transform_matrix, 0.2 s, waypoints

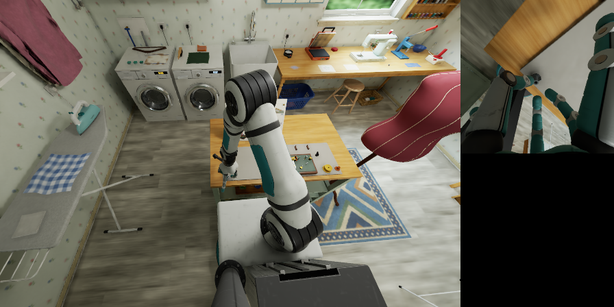R 408 162 67, 0 0 -100, -7 -100 0, 29, tips 0 -23 146, 113 -37 129, 13 18 146, -13 18 147, -111 -36 131. Base. Camera 3 196 941, 53 -5 -84, -9 -100 1
matrix: 0.998 -0.069 0.001 0.408 -0.069 -0.998 -0.003 0.162 0.001 0.003 -1.000 0.067; gripper: 0.029; thumb: 0.000 -0.023 0.146; index: 0.113 -0.037 0.129; middle: 0.013 0.018 0.146; ring: -0.013 0.018 0.147; little: -0.111 -0.036 0.131
base: 0.000 0.000 0.000

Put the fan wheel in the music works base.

matrix: 1.000 -0.026 0.003 0.406 -0.026 -1.000 -0.005 0.161 0.003 0.005 -1.000 0.061; gripper: 0.030; index: 0.113 -0.036 0.129; middle: 0.013 0.019 0.147; ring: -0.014 0.018 0.146; little: -0.113 -0.036 0.129
